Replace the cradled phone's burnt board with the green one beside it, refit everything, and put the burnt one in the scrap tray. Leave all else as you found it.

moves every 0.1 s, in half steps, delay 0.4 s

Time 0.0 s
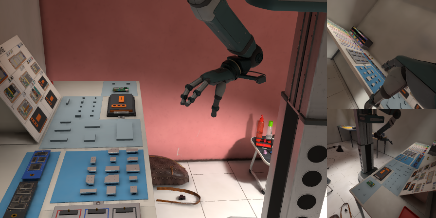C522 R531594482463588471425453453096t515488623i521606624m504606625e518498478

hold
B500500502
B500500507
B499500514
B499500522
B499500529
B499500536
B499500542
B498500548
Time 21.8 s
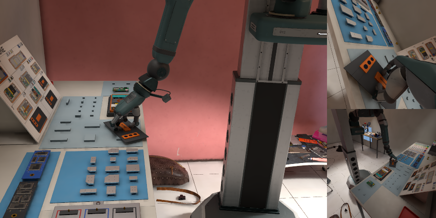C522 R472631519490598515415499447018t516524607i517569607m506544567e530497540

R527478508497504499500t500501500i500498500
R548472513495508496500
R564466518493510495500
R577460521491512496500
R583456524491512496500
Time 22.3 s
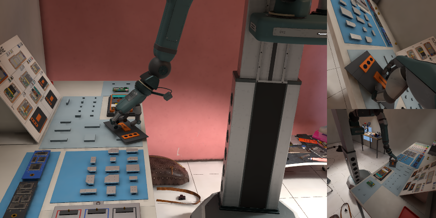C522 R474628519490599514415499448018t517524606i517571607m506543574e531493540

R583456524493512495500
R583458524492512493500
R583458524492512493500
R577460522493512495500
R569464520493510495500
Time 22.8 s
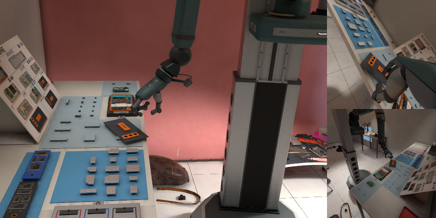C522 R494618525495600507410498457017t517524606i517570608m506543574e535479542

R552474513495508496500
R534484509496506497500
R516492505
hold
hold
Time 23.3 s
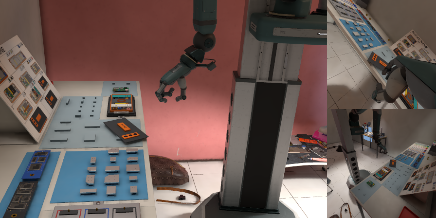C522 R513608530499600501406500466017t517524606i517570608m506543574e541467543

hold
B501500497
B502500487
B504500472
B507500456
R498500501 B509500444
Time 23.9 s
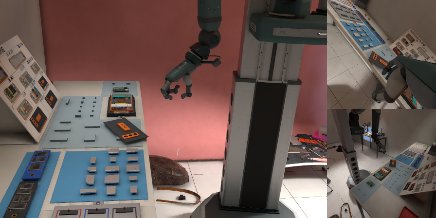C522 R515607531500600500405500468017t517524606i517570608m506543574e542466544

B511499434
B511499428
R501500502 B512499425
B512499426
B512499429
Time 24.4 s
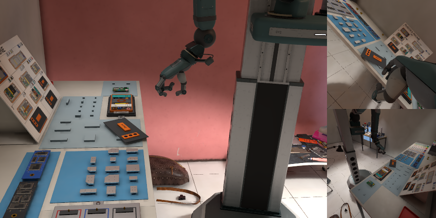C522 R509607541500600500402500481017t517524606i517570608m506543574e536466552

B510499435
B509499444
B507500456
R500500500 B505500471
R499500498 B502500485
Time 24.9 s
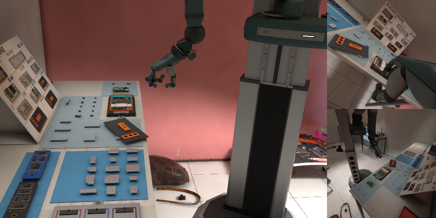C522 R501607564500600500400500508017t517524606i517570608m506543574e530466567

B503500496
B509500501
B518500501
B527500501
B536500501
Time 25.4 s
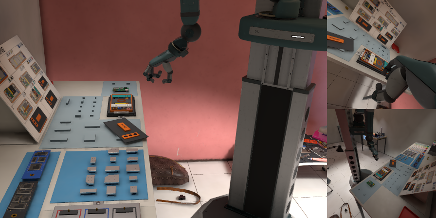C522 R499607574500600500402500520017t517524606i517570608m506543574e528466572

B543500501
R499500498 B550500501
B556500500
B561500500
B565500500
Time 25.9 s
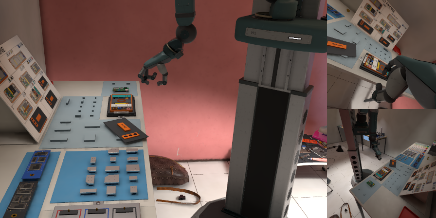C522 R492607563500600500402500519017t517524606i517570608m506543574e519466559

B569500501
B572500501
B573500501
B572500500
B571500500
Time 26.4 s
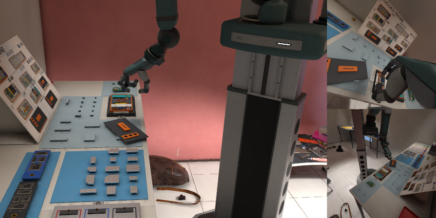C522 R476607540500600500402500519017t517524606i517570608m506543574e505466538

B569500501
B566500501
B562500501
B557500500
B551500500
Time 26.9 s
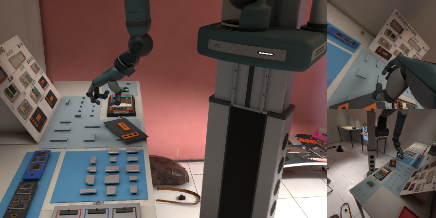C522 R453607505500600500402500519017t517524606i517570608m506543574e480466500

B543500500
B536500500
B529500500
B520500500
B511500500
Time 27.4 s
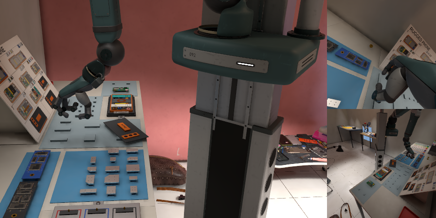C522 R436607480500600500402500519017t517524606i517570608m506543574e464466476

B504500498
B502500489
B503500475
R500500500 B506500460
B508500448
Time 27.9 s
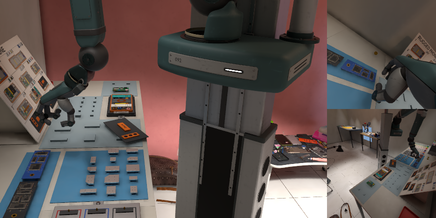C522 R430607470500600500402500519017t517524606i517570608m506543574e459466468

B510499438
B511499430
B511499426
B512499424
R501500502 B512499424
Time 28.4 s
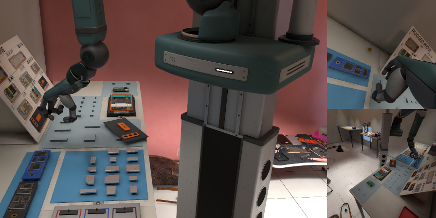C522 R429607482500600500405500531017t517524606i517570608m506543574e458466478

B512499427
B510499432
B509499441
B507499452
R500500500 B506500464
